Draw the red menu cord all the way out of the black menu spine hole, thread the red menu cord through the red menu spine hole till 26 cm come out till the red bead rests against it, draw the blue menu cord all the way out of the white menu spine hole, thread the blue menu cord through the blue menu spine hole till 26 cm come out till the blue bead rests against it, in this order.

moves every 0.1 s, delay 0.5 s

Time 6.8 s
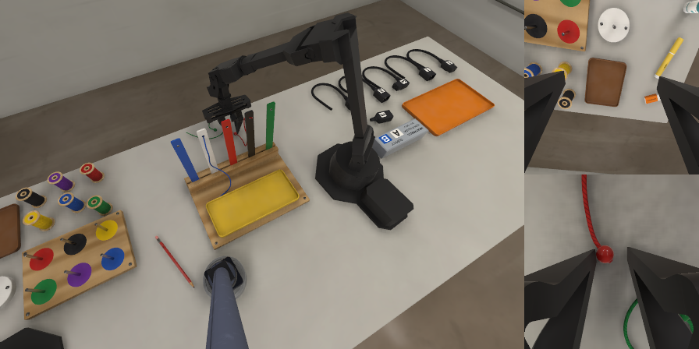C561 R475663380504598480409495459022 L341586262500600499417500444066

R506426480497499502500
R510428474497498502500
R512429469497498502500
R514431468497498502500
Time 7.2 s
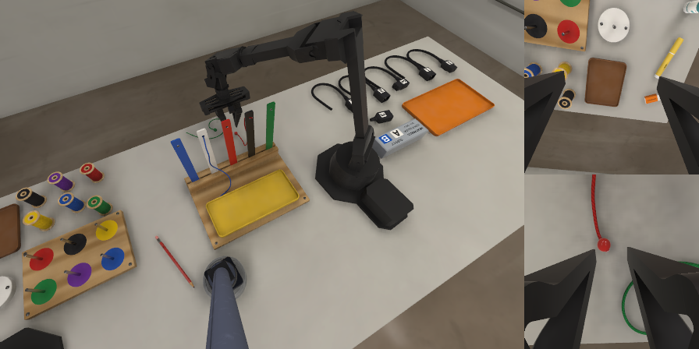C561 R475651381505597477409495459022 L341586262500600499417500444066

R516433466496499501500
R518436464496499501500
R520445461496499501500
R521455461497498501500
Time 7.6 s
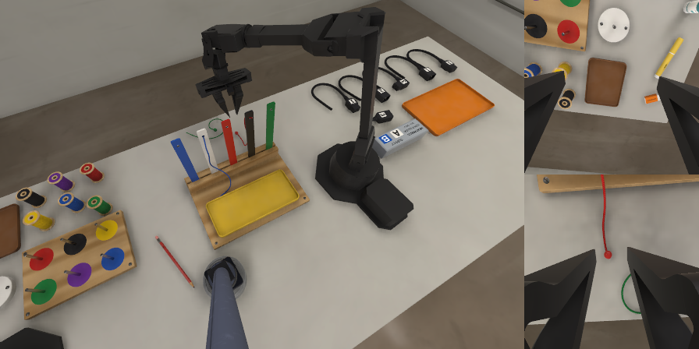C561 R478632374507596472409495459022 L341586262500600499417500444066

R519466465497498501500
R517476472497499500500
R513483481
hold
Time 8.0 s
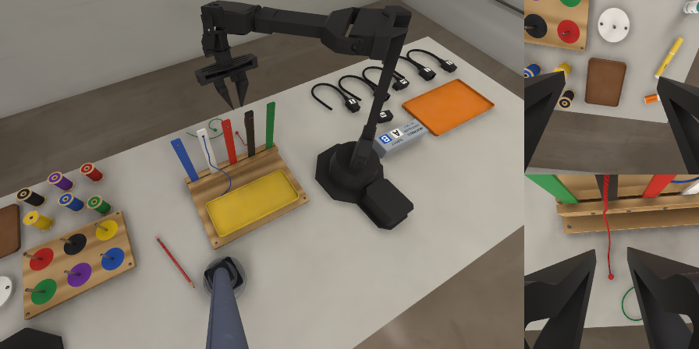C561 R484615363510594467409495459022 L341586262500600499417500444066

hold
hold
hold
hold
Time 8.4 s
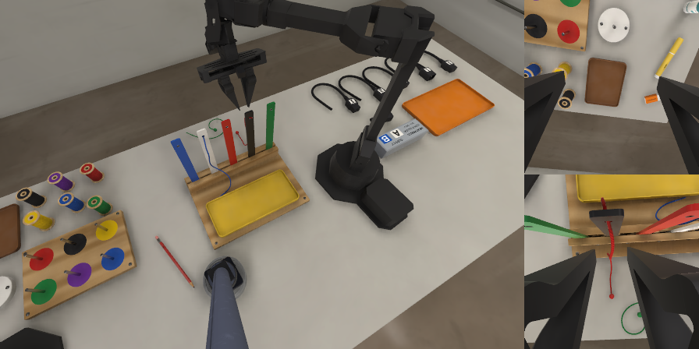C561 R489608354512593464409495458022 L341586262500600499417500444066

hold
hold
hold
hold
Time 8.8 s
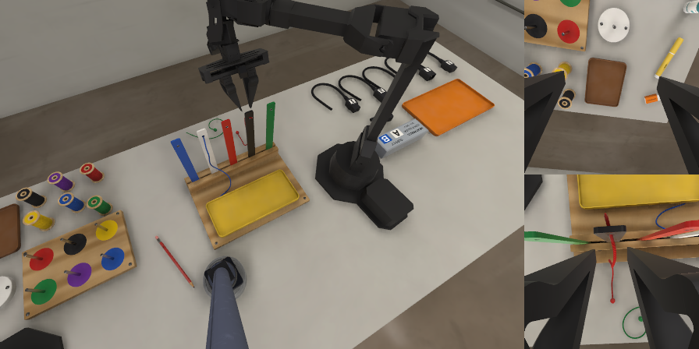C561 R490608354512592464409495458022 L341586262500600499417500444066

hold
hold
hold
hold
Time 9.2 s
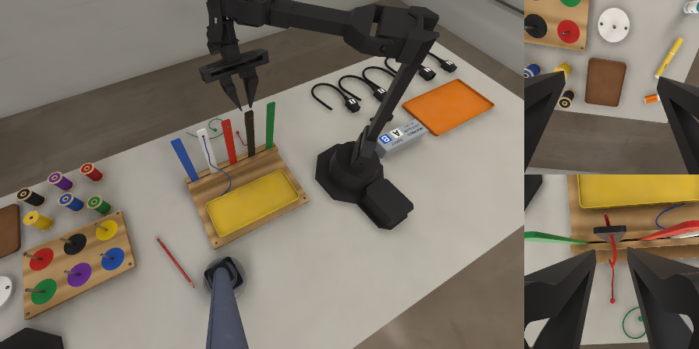C561 R490608354512592464409495458022 L341586262500600499417500444066

hold
hold
hold
hold
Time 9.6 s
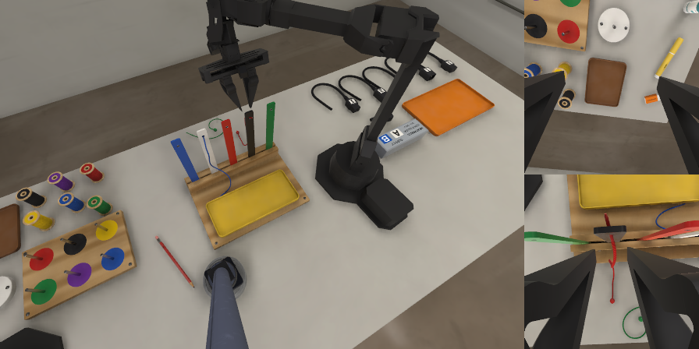C561 R490608354512592464409495458022 L341586262500600499417500444066

R502493498500500502500
R501499500497502500500
R499506503493505497500
R497512506488508494500
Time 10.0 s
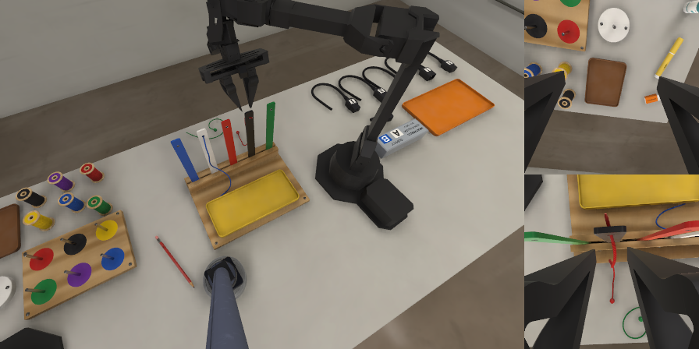C561 R490608354512592464409495458022 L341586262500600499417500444066

R496517508485510493500
R496516506485510494500
R497513503488508496500
R499508497493505499500
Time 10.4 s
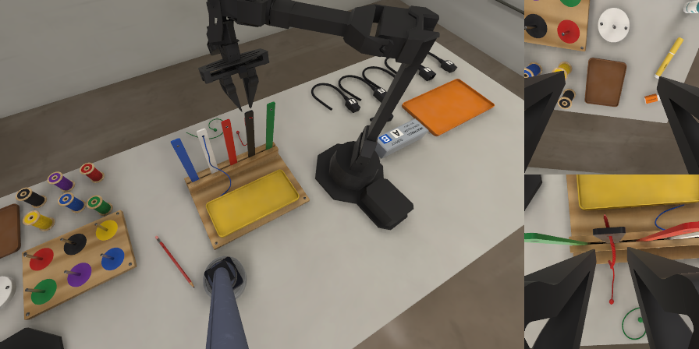C561 R489608353511592461409494460022 L341586262500600499417500444066

R501504493497502501500
R501501493
R501498494500500503500
hold
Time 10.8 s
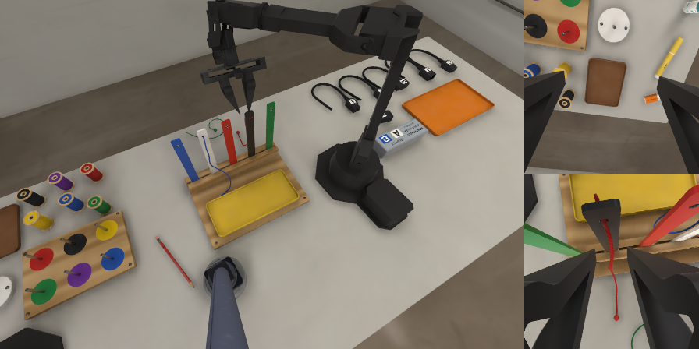C561 R488614356513584447405496470022 L341586262500600499417500444066

hold
hold
R501492498501499503483
hold
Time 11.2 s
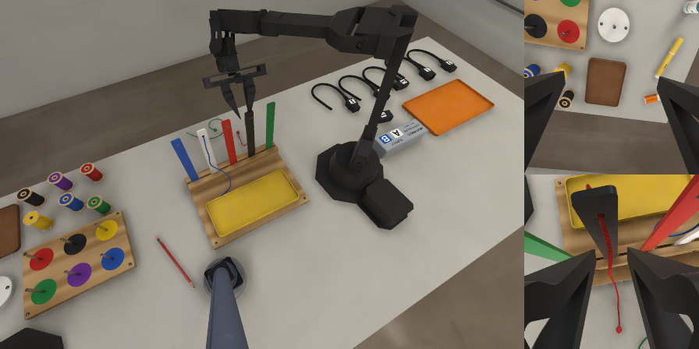C561 R488617355513582444404497472022 L341586262500600499417500444066

hold
hold
hold
hold
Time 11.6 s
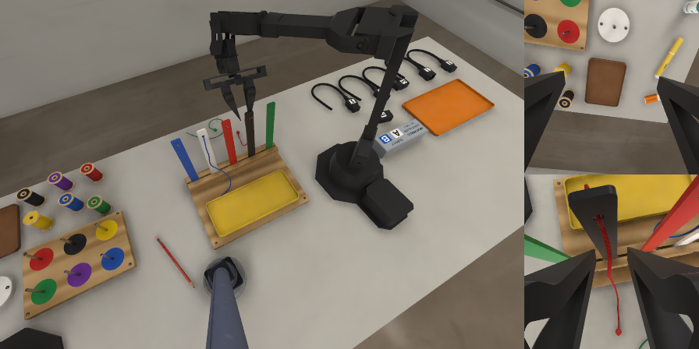C561 R488617354513582444404496472018 L341586262500600499417500444066

hold
hold
hold
hold
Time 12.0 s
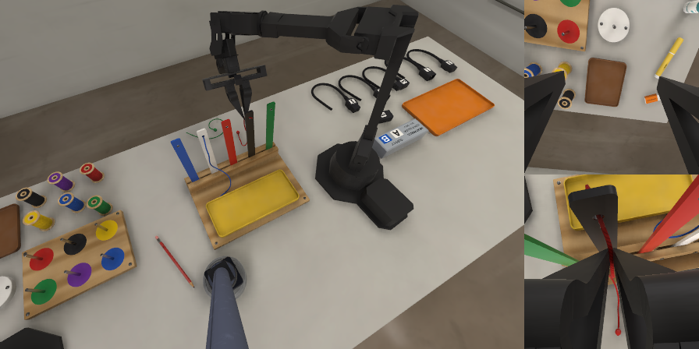C561 R488617354513582444404496472002 L341586262500600499417500444066

R500492500505502504500
R500491502509504506500
R499490504514507508500
R499490506517509509500
R497490508518509510500
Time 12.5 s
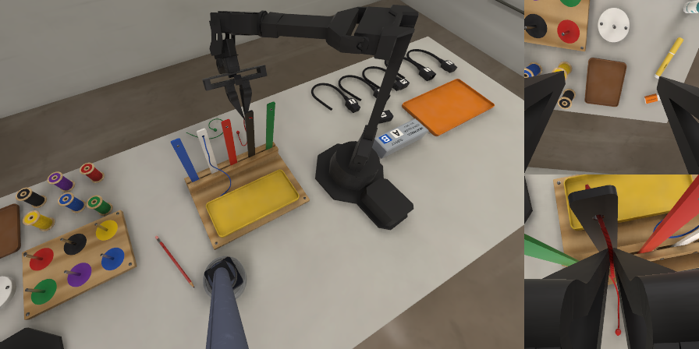C561 R488617354513582444404496472002 L341586262500600499417500444066

R496491510517508509500
R492492515513505507500
R488490518509502504500
R484474513509498502500
